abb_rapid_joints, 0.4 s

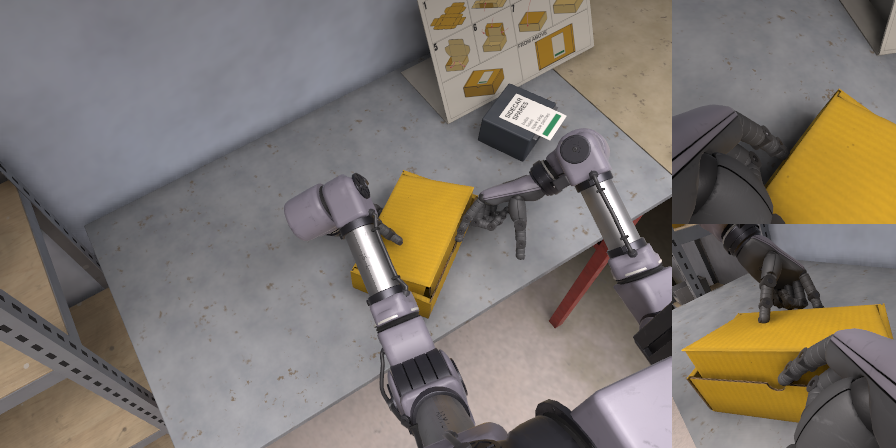R joints 12 -3 99 50 -101 -7, 429 -67 90, -52 50 -69, 76 64 -11, 68, tips 15 -12 123, 25 97 126, 5 43 75, -11 40 66, -27 38 59. L joints 25 -8 81 23 -90 28, 546 82 75, -39 -64 -67, -87 0 50, 64, tips 15 7 125, 25 -100 126, 5 -44 74, -11 -40 66, -27 -38 59. Torso joints 519. Base. Camera 52 306 1028, 49 -13 -86, -38 -92 -8
T_ROB_R: MoveAbsJ [11.7,-3.4,98.9,49.7,-100.7,-6.8], vmax, fine, tool0;
T_ROB_R: g_MoveTo 67.6;
T_ROB_R: Set_thumb [15.1,-12.3,122.7];
T_ROB_R: Set_index [25.1,97.2,125.9];
T_ROB_R: Set_middle [5.0,43.3,74.6];
T_ROB_R: Set_ring [-11.3,40.1,65.9];
T_ROB_R: Set_little [-27.0,37.5,59.4];
T_ROB_L: MoveAbsJ [24.9,-8.1,80.5,22.7,-90.4,27.9], vmax, fine, tool0;
T_ROB_L: g_MoveTo 63.6;
T_ROB_L: Set_thumb [14.5,6.8,124.6];
T_ROB_L: Set_index [25.3,-99.6,126.0];
T_ROB_L: Set_middle [5.0,-43.9,74.4];
T_ROB_L: Set_ring [-11.3,-39.8,66.0];
T_ROB_L: Set_little [-27.1,-38.0,58.9];
Set_torso [519.4];
Set_base [0.0,0.0,0.0];

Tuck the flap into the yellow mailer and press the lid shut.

T_ROB_R: MoveAbsJ [6.9,-1.5,110.0,51.9,-100.3,-2.5], vmax, fine, tool0;
T_ROB_R: g_MoveTo 70.8;
T_ROB_R: Set_thumb [15.2,-12.3,122.8];
T_ROB_R: Set_index [25.3,104.6,124.4];
T_ROB_R: Set_middle [5.0,43.6,73.9];
T_ROB_R: Set_ring [-11.3,40.1,66.0];
T_ROB_R: Set_little [-27.0,37.5,59.5];
T_ROB_L: MoveAbsJ [22.0,-9.1,83.6,21.8,-86.7,23.2], vmax, fine, tool0;
T_ROB_L: g_MoveTo 49.2;
T_ROB_L: Set_thumb [10.1,-9.0,126.5];
T_ROB_L: Set_index [25.5,-97.5,126.6];
T_ROB_L: Set_middle [5.0,-44.1,73.7];
T_ROB_L: Set_ring [-11.5,-40.1,65.8];
T_ROB_L: Set_little [-27.5,-38.2,58.2];
Set_base [-0.2,0.0,0.0];
